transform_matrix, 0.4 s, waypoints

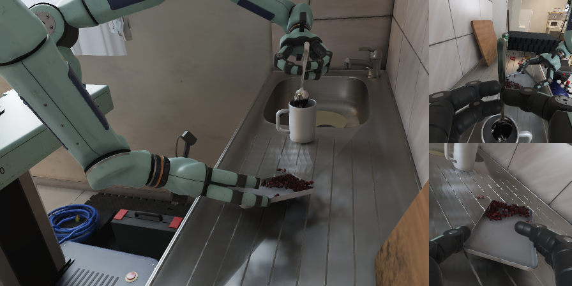R 692 -32 43, 70 53 -48, 70 -63 33, 86, tips 0 -59 176, 15 31 176, -15 67 177. L 784 270 191, 17 -94 -30, -97 -21 10, 0, tips 0 13 159, 15 -8 160, -15 -8 160. Camera 865 -605 469, -32 82 -47, 94 31 -11
right matrix: 0.127 0.702 0.700 0.692 0.564 -0.632 0.532 -0.032 0.816 0.328 -0.477 0.043; gripper: 0.086; thumb: 0.000 -0.059 0.176; index: 0.015 0.031 0.176; middle: -0.015 0.067 0.177
left matrix: 0.162 -0.971 0.175 0.784 -0.271 -0.214 -0.938 0.270 0.949 0.104 -0.298 0.191; gripper: 0.000; thumb: 0.000 0.013 0.159; index: 0.015 -0.008 0.160; middle: -0.015 -0.008 0.160

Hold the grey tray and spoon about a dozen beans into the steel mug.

right matrix: 0.126 0.702 0.701 0.692 0.565 -0.631 0.531 -0.032 0.815 0.329 -0.476 0.043; gripper: 0.071; thumb: 0.000 -0.037 0.174; index: 0.015 0.032 0.176; middle: -0.015 0.029 0.175
left matrix: 0.153 -0.971 0.186 0.784 -0.223 -0.217 -0.950 0.273 0.963 0.103 -0.250 0.192; thumb: 0.000 0.010 0.156; index: 0.015 -0.007 0.160; middle: -0.015 -0.005 0.158
